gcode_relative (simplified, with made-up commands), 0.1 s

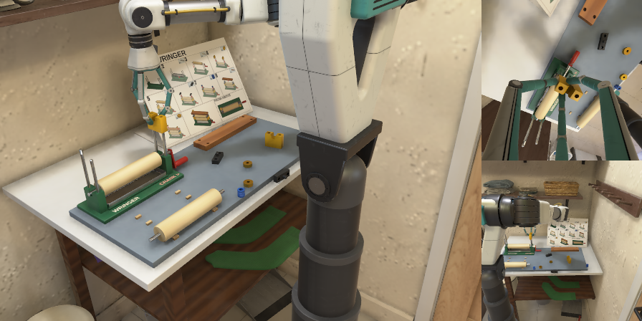R 621 -103 195, -2 0 -100, -100 0 2, 21, tips 0 -16 198, 15 9 199, -15 9 199. Base. Camera -306 624 706, 56 -67 -49, -77 -63 -3

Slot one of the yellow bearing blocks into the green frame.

G91 G1 X0.1 Y-0.3 Z-11.4 A0.0 B0.0 C0.0 S6.0
